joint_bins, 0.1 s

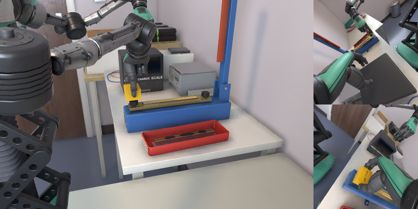R joints 73 57 -71 113 101 -64 -41, 418 -99 135, 0 1 -100, 1 100 1, 46, tips 15 14 124, 23 75 125, 6 76 125, -10 42 56, -22 42 51. L joints 61 44 -29 84 93 -102 -59, 513 239 221, 1 0 -100, -1 100 0, 54, tips 15 -12 124, 24 -81 125, 6 -82 125, -10 -40 66, -22 -39 60. Torso joints 259. Base. Camera 322 -802 406, 22 88 -42, 97 -25 -1

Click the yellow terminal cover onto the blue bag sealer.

128 128 128 128 128 128 128 83 128 128 128 128 128 128 128 128 128 128 128 128 128 128 128 128 128 128 128 128 128 128 144 128 128 128 128 128 128 128 128 128 128 128 128 128 128 128 128 128 128 128
